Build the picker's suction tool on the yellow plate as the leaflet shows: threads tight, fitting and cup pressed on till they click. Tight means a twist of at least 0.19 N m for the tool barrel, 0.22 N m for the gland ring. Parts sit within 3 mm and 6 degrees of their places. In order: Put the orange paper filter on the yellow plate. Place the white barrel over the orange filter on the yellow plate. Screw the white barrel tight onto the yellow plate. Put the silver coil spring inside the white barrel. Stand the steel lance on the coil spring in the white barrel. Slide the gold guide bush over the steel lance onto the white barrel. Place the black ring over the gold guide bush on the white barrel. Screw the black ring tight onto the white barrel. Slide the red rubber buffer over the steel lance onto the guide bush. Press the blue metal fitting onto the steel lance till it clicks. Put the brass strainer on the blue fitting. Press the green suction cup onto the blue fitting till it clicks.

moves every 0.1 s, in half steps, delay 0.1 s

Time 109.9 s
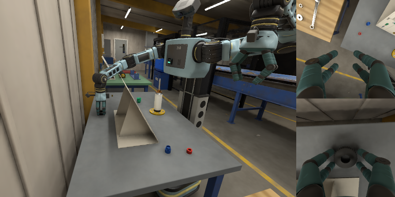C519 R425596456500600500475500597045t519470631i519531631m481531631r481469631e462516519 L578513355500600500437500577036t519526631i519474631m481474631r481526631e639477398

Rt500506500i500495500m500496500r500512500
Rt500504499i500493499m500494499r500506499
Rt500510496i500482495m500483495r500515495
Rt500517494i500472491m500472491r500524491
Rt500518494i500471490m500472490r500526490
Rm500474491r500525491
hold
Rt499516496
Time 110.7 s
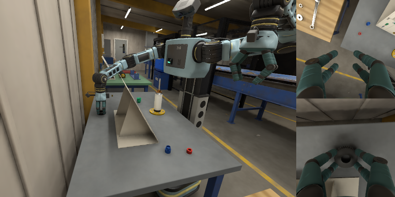C519 R425596456500600500475500597039t519473630i519529631m481528631r481473631e462516519 L578513355500600500437500577036t519526631i519474631m481474631r481526631e639477398

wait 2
R502480504
R501458506500494500500
R502424521500472500500
R507400539500444500500
R512386570500420500500
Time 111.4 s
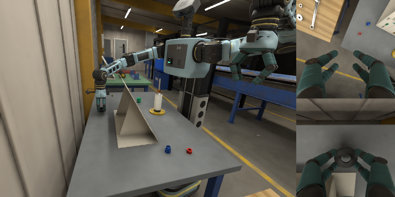C519 R426587458499600500463500593039t519473630i519529631m481528631r481473631e459511525 L578513355500600500437500577036t519526631i519474631m481474631r481526631e639477398

R519384596499404498500
R528388614501396497500
R537392623501392497500
R551396620501390497500
R565398615502390499500
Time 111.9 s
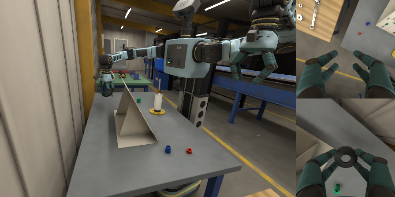C519 R431565478499600499413500549039t519473630i519529631m481528630r481473631e458501551 L578513355500600500437500577036t519526631i519474631m481474631r481526631e639477398

R584400601504390498500
R602404582504390498500
R624418560503390496500
R638432536503390496500
R647450500504390498500
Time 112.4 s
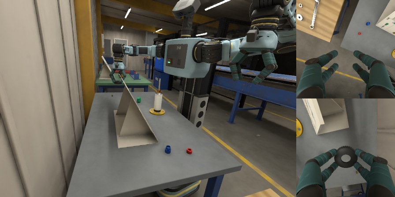C519 R451547493499600499403499476039t519473630i519529631m481528630r481473631e465494569 L578513355500600500437500577036t519526631i519474631m481474631r481526631e639477398

R645466467504392498500e479486464
R629480432504394498500e462488418
R607490410503400496500e454494386
R580496411501416497500e461496387
R556500426501436497500
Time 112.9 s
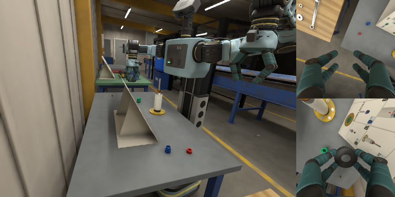C519 R475543481499600501440500420039t519473630i519529631m481528630r481473631e459492556 L578513355500600500437500577036t519526631i519474631m481474631r481526631e639477398

R534500453499460498500
hold
hold
hold
hold
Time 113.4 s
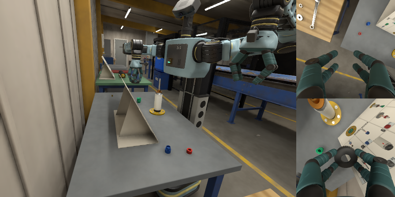C519 R479543475500600500455500411039t519473630i519529631m481528630r481473631e457492548 L578513355500600500437500577036t519526631i519474631m481474631r481526631e639477398

hold
hold
B499500500
R501498502 B491500500
B476500501
R507496505 B460500501
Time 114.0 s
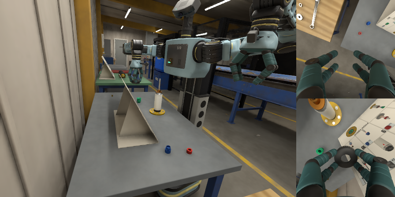C519 R482543476501600501455501411039t519473630i519529631m481528630r481473631e461492550 L581514356500600500437500577036t519526631i519474631m481474631r481526631e643477401

B451500501
B451500501
B458501501
B471501500
B487500500
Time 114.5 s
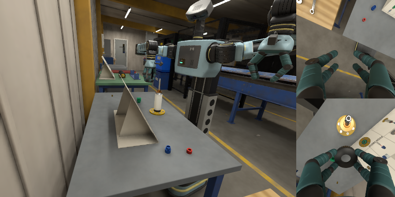C519 R505542488500600500455500411039t519473630i519529631m481528630r481473631e481492560 L605513369499600500436500577036t519526631i519474631m481474631r481526631e664477411

hold
hold
hold
hold
hold
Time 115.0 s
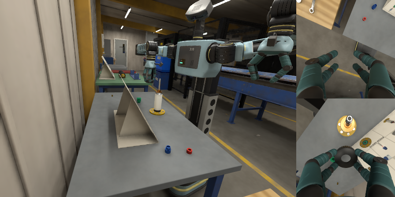C519 R504543487500600500455500410039t519473630i519529631m481528630r481473631e482492560 L603513368500600500436500577036t519526631i519474631m481474631r481526631e664477412

R512482498500486500500
R519462488500470500500
R537434476498444501500
R559414467498424501500
R582416457498410501500
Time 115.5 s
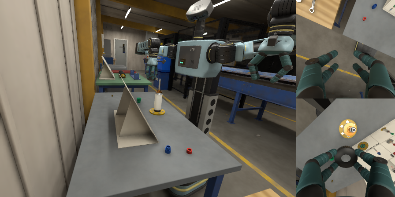C519 R509534484500600500479500402039t519473630i519529631m481527630r481473631e481489555 L603513368500600500436500577036t519526631i519474631m481474631r481526631e664477412

R593434454498406501500t499516496i501472490m501475492r501524491
R578476464498416501500i501473490m501475492r501524491
R550512479500434500500i501473491m501475492r501524492
R523526492500458500500i501473491m501475492r501524492
Ri501473491m501475492r501524492
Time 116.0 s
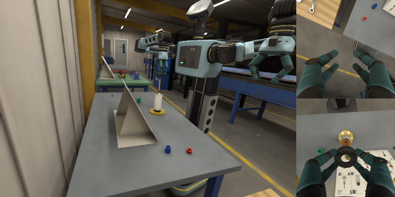C519 R522529477499600499530500405039t519473630i519529631m481527630r481473631e481487541 L604513368500600500436500577036t519526631i519474631m481474631r481526631e664477412

Ri501473491m501475492r501524492
Ri501473491m501475492r501524492
Ri501473491m501475492r501524492
Ri501473491m501475492r501524492
R501502502i501473491m501475492r501524492
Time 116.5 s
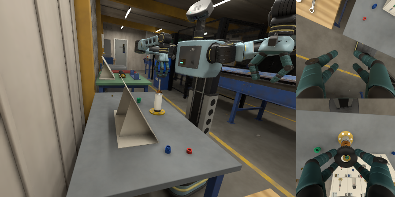C519 R522531477499600499534499406039t519473630i519529631m481527630r481473631e481487541 L604513368500600500436500577036t519526631i519474631m481474631r481526631e664477412

R499514503499500503500i501473491m501475492r501524492
R501532502498500505500i501473491m501475492r501524492
R501558502498500505500i501473491m501475492r501524492e501514497
R501580502i501473490m501475492r501524491e498528501
R499594503i501473490m501475492r501524491
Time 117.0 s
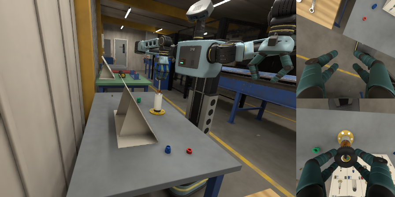C519 R522538477497600499534500406039t519473630i519529631m481527630r481473631e481490541 L604513368500600500436500577036t519526631i519474631m481474631r481526631e664477412

R500598504i501473490m501475492r501524491
R502586504498500501500i501473491m501475492r501524492
R502566504i501473491m501475492r501524492
R502540504i501473490m502475492r502524491
Ri502473490m502475492r502524491
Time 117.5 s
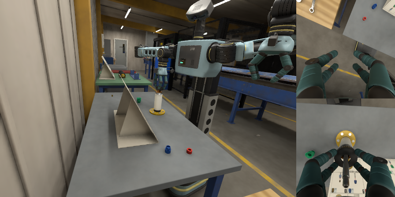C519 R522554477496600498534500406039t519473630i519529631m481527630r481473631e481497541 L604513368500600500436500577036t519526631i519474631m481474631r481526631e664476412

Rt499515496i502473490m502475492r502524491
Ri502473490m502475492r502524491
Ri502473490m502475492r502524491
R501500502i502473490m502476492r502524491
Ri502473490m502476492r502524491
R501504502i502473490m502475492r502524491
R501508502i502473490m502475492r502524491
R499512503i502473490m502475492r502524491
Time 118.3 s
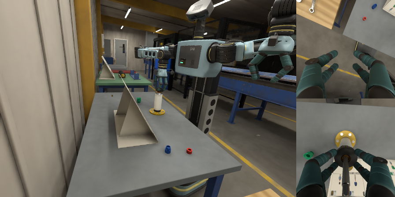C519 R522555477496600498534499406039t519473630i519528631m481527630r481473631e481498541 L604513368500600500436500577036t519526631i519474631m481474631r481526631e664476412

R499512503i502473490m502476492r502524491
R501510502i502473490m502476492r502524491
R501498502i502473491m502476492r502524492
Ri502473490m502476492r502524492
Ri502473490m502476492r502524492
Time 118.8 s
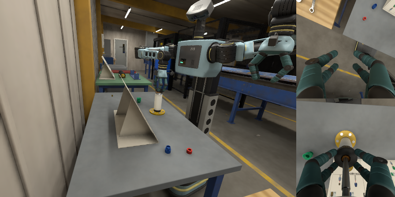C519 R522556477496600498534500406039t519473630i519528631m481527630r481473630e481498541 L604513368500600500436500577036t519526631i519474631m481474631r481526631e664476412

Ri502473490m502476492r502524492
Ri502473490m502476492r502524491
Ri502473490m502476492r502524491
R500496504i502473490m502476492r502524491
R500488504i502473490m502476492r502524492
R500484504i502473490m502476492r502524492
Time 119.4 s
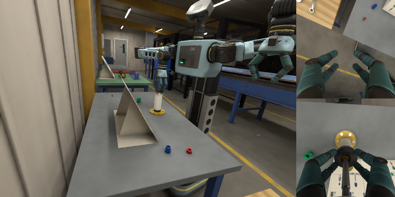C519 R522556477496600498534499406039t519473630i519528631m481527630r481473630e481498542 L604513368500600500436500577036t519526631i519474631m481474631r481526631e664476412

Ri502473490m502476492r502524492
Ri502473490m502476492r502524492
R501498502i502473490m502476492r502524492
Ri502473490m502476492r502524492
Ri502473490m502476492r502524492
Ri502473490m502476492r502524492
R499500503501500497500i502473490m502476492r502524492
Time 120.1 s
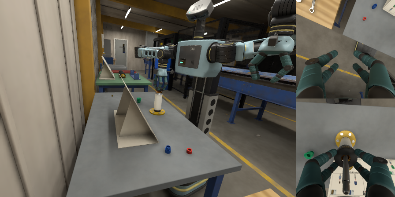C519 R522554477496600498534499406039t519473630i519528631m481527630r481473630e481497541 L604513368500600500436500577036t519526631i519474631m481474631r481526631e664476412

R498504501503500494500i502473490m502476492r502524492
R496508500504500491500i502473490m502476492r502524492
R498512501i502473490m502476492r502524492
R498512501i502473490m502476492r502524492
R501512502i502473490m502476492r502524492
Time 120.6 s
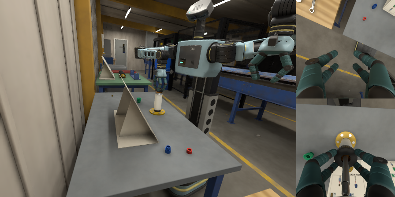C519 R521556477500600500534500406039t519473630i519528631m481527630r481473630e481498542 L604513368500600500436500577036t519526631i519474631m481474631r481526631e664476412

R501512502i502473490m502476492r502524492
R502512504i502473490m502476492r502524492
R502512504i502473490m502476492r502524492
R501510502i502473490m502476492r502524492
R502508504i502473490m502476492r502524492
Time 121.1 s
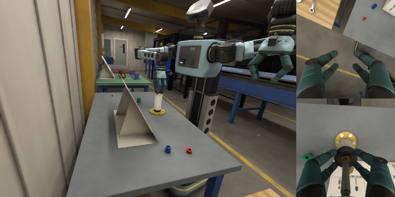C519 R521558477501600500534500406039t519473630i519528631m481527630r481473631e481499542 L604513368500600500436500577036t519526631i519474631m481474631r481526631e664476412

R502498504i502473490m502476492r502524492
Ri502474490m502476492r502525492
Ri502474490m502476492r502524492
Ri502473490m502476492r502524492
Ri502473490m502476492r502525491
Ri502473490m502476492r502525491
R502500504500520500500i502473490m502476492r502525492
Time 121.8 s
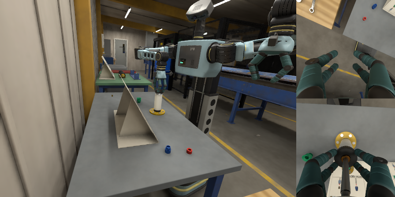C519 R521558477500600500534500406039t519473630i519528631m481527630r481473631e481499542 L604513368500600500436500577036t519526631i519474631m481474631r481526631e664476412

R502500504500564500500i502473490m502476492r502524492
R504500503498604501500i502473490m502476492r502524492
R504500503498632501500i502473490m502476492r502524492
R504500503498644501500i502474490m502476492r502525491
R504500503498648501500i502474490m502476492r502525491
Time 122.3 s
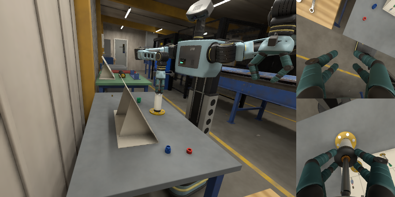C519 R521558477500600500480500402039t519473630i519528631m481527630r481473631e482501542 L604513368500600500436500577036t519526631i519474631m481474631r481526631e664476412

R504500503500650500500i502473490m502476492r502524492
R504500503498650501500i502473490m502476492r502524492
R504500503498650501500i502473491m502476492r502524492
R504500503501650502500i502473491m502476492r502525492
R504500503500650500500i502473491m502476492r502524492
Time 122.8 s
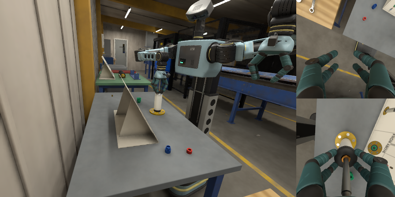C519 R521558477500600500406500465039t519473630i519528631m481527630r481473631e482505542 L604513368500600500436500577036t519526631i519474631m481474631r481526631e664476412

R501500502500650500500i502473490m502475492r502524492
R501500502498650501500i502473491m502475492r502524492
R501500502501650502500i502473490m502475492r502524492
R502500504501650502500i502473491m502475492r502524492
R502500504500650500500i502473491m502475492r502524492
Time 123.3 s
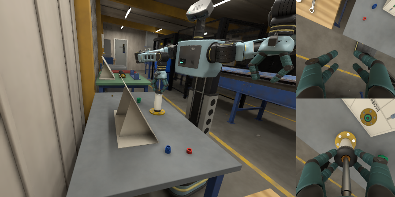C519 R521558477500600500422500562039t519473630i519528631m481527630r481473631e483508542 L604513368500600500436500577036t519526631i519474631m481474631r481526631e664476412

R502500504500650500500i502473491m502476492r502524492
R502500504500650500500i502473491m502476492r502524492
R502500504501650502500i502473491m502476492r502524492
R502500504500648500500i502473491m502476492r502524492
R502500504500648500500i502473491m502476492r502524492
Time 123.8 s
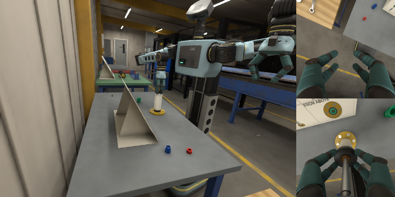C519 R521558476500600500512500599039t519473630i519528631m481527630r481473631e484513543 L604513368500600500436500577036t519526631i519474631m481474631r481526631e664476412

R502500504500648500500i502473491m502476492r502524492e502506499
R502500504502650499500i502473491m502476492r502525492e498494496
R502500504502650499500i502474491m502476492r502525492
R502500504500650500500i502474491m502476492r502525492
R502500504500650500500i502474490m502476492r502525491e498498501
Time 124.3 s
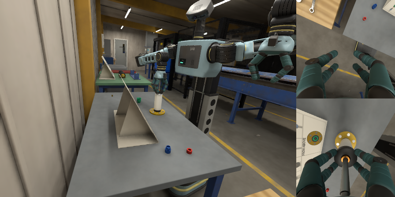C519 R521558476500600500591500541039t519473630i519528631m481527630r481473631e484514543 L604513368500600500436500577036t519526631i519474631m481474631r481526631e664476412

R503500505500650500500i502474490m502476492r502525491
R503500505499648498500i502474490m502476492r502525491
R503500505499628498500i502474491m502476492r502525492
R503500505499586498500i502474491m502476492r502525492
Ri502474491m502476492r502525492e500500500
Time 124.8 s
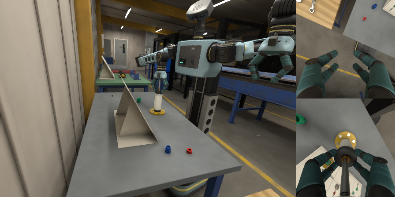C519 R521558476500600500586500449039t519473630i519528631m481527630r481473631e485516543 L604513368500600500436500577036t519526631i519474631m481474631r481526631e664476412

Ri502474491m502476492r502525492
Ri502474491m502476492r502525492
Ri502474491m502476492r502525492
Ri502474491m502476492r502525492
R502498504500500500500i502474490m502476491r502525491
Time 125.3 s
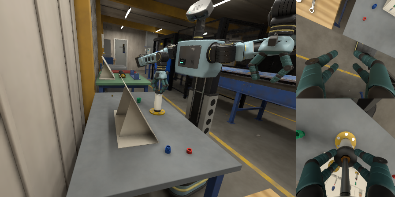C519 R521558476500600500578500438039t519473630i519528631m481527630r481473631e485515543 L604513368500600500436500577036t519526631i519474631m481474631r481526631e664477412

Ri502474490m502476491r502525491
Ri502474491m502476492r503525492
Ri502474491m503476492r503525492
Rt499510498i502482495m502484496r502517495
R502500504500498500500t500502499i500496499m500496499r500504499
R503500505500496500500t500498500i500502500m500502500r500498500
R503500505500492500500t500497500i500503500m500504500r500497500
R503500505499476498500t500494500i500506500m500507500r500494500
R502500504499434498500t500493500i500507500m500507500r500493500
R501500502500392500500t500495500i500505500m500506500r500493500
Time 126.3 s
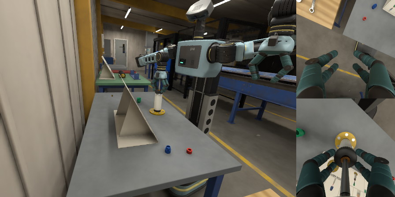C519 R522558477500600500585500448050t519466630i519533631m481533631r481467631e485514543 L604513368500600500436500577036t519526631i519474631m481474631r481526631e664477412

R501500502500362500500m500503500r500497500
R501500502500348500500
R501498502500342500500r500501500
R501500502500342500500
R501500502500340500500
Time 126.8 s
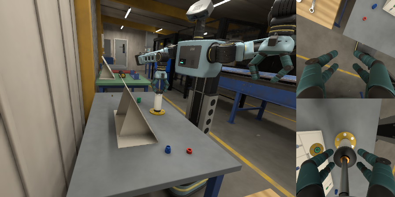C519 R522558477500600500590500544055t519464630i519536631m481536631r481464631e483510543 L604513368500600500436500577036t519526631i519474631m481474631r481526631e664477412

R499500503500340500500
R499498503500340500500
R499498503500340500500
R502500504500340500500
R501500502499342498500
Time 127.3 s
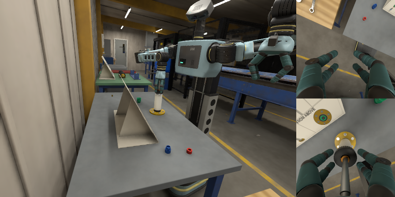C519 R522558477500600501502499600055t519464630i519536631m481536631r481464631e482506542 L604513368500600500436500577036t519526631i519474631m481474631r481526631e664477412

R501500502499342498500
R499500503500342500500
R502500504500340500500
R502498504500340500500
R502500504500340500500
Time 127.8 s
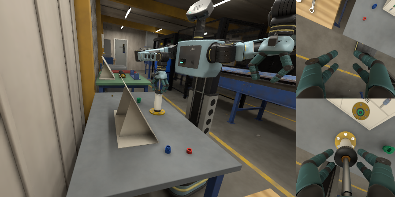C519 R522558477500600501412499548055t519464630i519536631m481536631r481464631e482503542 L604513368500600500436500577036t519526631i519474631m481474631r481526631e664477412

R499498503500340500500
R499500503499340498500
R499500503499340498500
R501500502500340500500
R501500502500340500500
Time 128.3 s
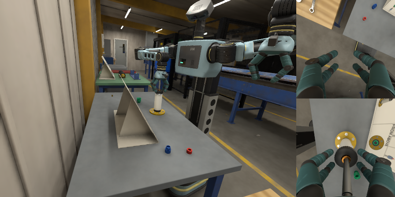C519 R521558477500600500417500444055t519464630i519536631m481536631r481464631e481500542 L604513368500600500436500577036t519526631i519474631m481474631r481526631e664477412

R501500502500340500500
R501500502500342500500
R501498502500342500500
R501498502500356500500e500484496
R501500502500398500500
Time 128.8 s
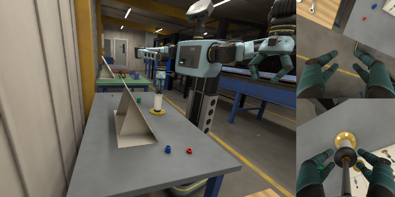C519 R522558476500600499509499400055t519464630i519536631m481536631r481464631e481497542 L604513368500600500436500577036t519526631i519474631m481474631r481526631e664477412

R500500504
hold
R502500504500492500500
R501500502
hold
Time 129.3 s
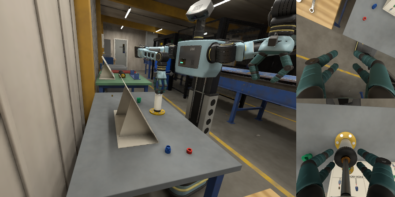C519 R522558477500600500534500406055t519464630i519536631m481536631r481464631e481496541 L604513368500600500436500577036t519526631i519474631m481474631r481526631e664476412

hold
Rt500508500i500492500m500492500r500508500
Rt500512500i500488500m500488500r500512500
R499500503500502500500t500512500i500488500r500512500
Rt500511500i500488500m500489500r500504500
Rt500502500i500495499m500495499r500506499
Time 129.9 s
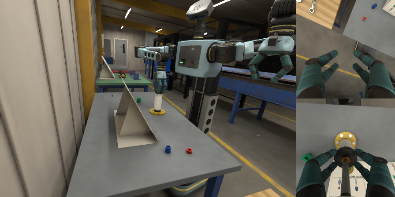C519 R521558477500600500533500406039t519473631i519528631m481530631r481471631e481496541 L604513368500600500436500577036t519526631i519474631m481474631r481526631e664476412

R501500502500510500500t500509498i500485496m500484496r500516496
R499500503500550500500t500515494i500476491m500475491r500526491
R499500503500594500500t500517494i500474491m500473491r500528490
R499500503500630500500
R499500503500648500500r500526491
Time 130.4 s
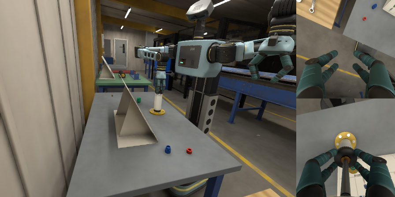C519 R521558477500600500494500400037t520474630i519527631m481528631r481472631e481497541 L604513368500600500436500577036t519526631i519474631m481474631r481526631e664476412

R499500503500656500500
R500500504500660500500
R500500504500660500500
R500500504500660500500e502508499
R502500504500660500500
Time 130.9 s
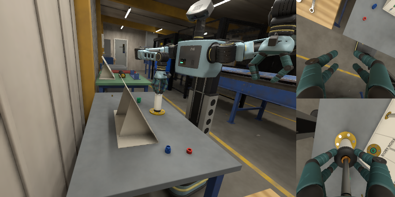C519 R521558476500600500409500458037t520474630i519527631m481528631r481472631e481500542 L604513368500600500436500577036t519526631i519474631m481474631r481526631e664476412

R502500504500660500500
R502500504500660500500
R502500504500660500500
R502500504500660500500
R502500504500662500500
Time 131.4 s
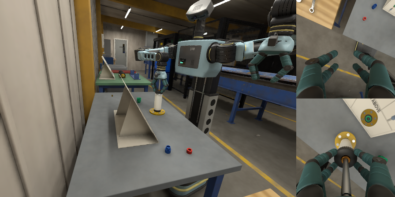C519 R521559476500600500421500561037t520474630i519527631m481528631r481472631e482503542 L604513368500600500436500577036t519526631i519474631m481474631r481526631e664476412

R502500504500662500500
R502500504500660500500
R502500504500660500500
R502500504500660500500
R504500503501660502500
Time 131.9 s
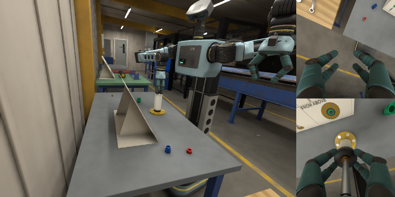C519 R521559477501600500519500598037t520474630i519527631m481528631r481472631e483507543 L604513368500600500436500577036t519526631i519474631m481474631r481526631e664476412

R504500503501660502500
R504500503501660502500
R504500503498660501500
R502500504498660501500e505518502
R501500502500662500500
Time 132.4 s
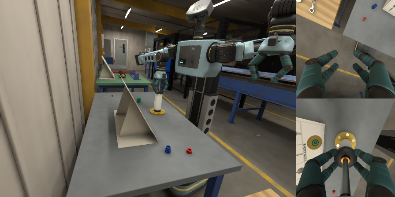C519 R521559477500600500596500528037t520474630i519527631m481528631r481472631e484512543 L604513368500600500436500577036t519526631i519474631m481474631r481526631e664476412

R501498502500662500500
R501498502500652500500
R501498502500612500500
hold
R501498502500528500500
